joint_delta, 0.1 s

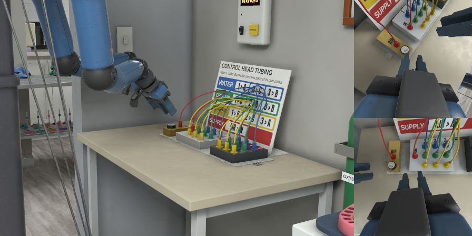R joints -45 8 86 -26 -61 41, 513 100 127, 66 12 -74, 17 -99 -1, 26. L joints 21 10 84 41 -90 -84, 531 235 127, 29 -60 -75, -90 -44 0, 21. Torso joints 777. Base. Camera -380 -1514 466, 49 85 -20, 87 -50 1

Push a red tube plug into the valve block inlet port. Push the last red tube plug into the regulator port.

done
